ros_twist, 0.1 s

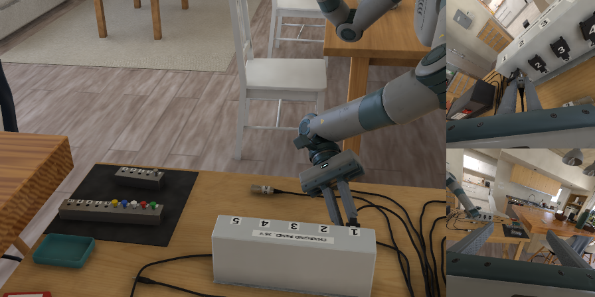R 566 -105 377, 32 95 -7, 94 -31 14, 128. L 308 741 68, -30 86 -41, 82 1 -57, 17. Camera 371 1614 761, 18 -85 -50, -98 -19 -3

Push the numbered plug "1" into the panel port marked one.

right_twist: {linear: {x: 0.000, y: -0.002, z: 0.000}, angular: {x: 0.00, y: 0.00, z: 0.00}}
right_gripper: {position: 0.128}
left_twist: {linear: {x: -0.004, y: 0.027, z: 0.008}, angular: {x: 0.00, y: 0.00, z: 0.00}}
left_gripper: {position: 0.000}
